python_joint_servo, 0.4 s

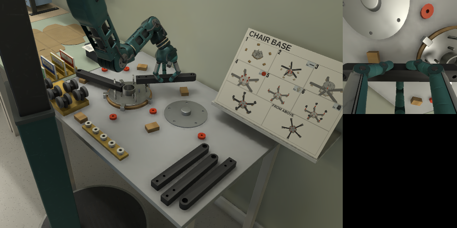R joints -33 16 87 -40 -95 -103, 456 161 877, 1 1 -100, -64 77 0, 38, tips 0 -25 150, 21 12 150, -29 17 152. Torso joints 767. Base. Camera -146 -925 1640, 40 68 -61, 87 -48 4
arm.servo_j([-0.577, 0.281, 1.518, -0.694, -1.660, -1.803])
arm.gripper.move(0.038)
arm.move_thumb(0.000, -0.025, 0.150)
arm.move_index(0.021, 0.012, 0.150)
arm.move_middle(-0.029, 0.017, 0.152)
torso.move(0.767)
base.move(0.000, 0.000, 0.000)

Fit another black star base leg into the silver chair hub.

arm.servo_j([-0.578, 0.274, 1.449, -0.690, -1.601, -1.752])
arm.gripper.move(0.023)
arm.move_thumb(0.000, -0.020, 0.148)
arm.move_index(0.013, 0.009, 0.146)
arm.move_middle(-0.012, 0.007, 0.146)
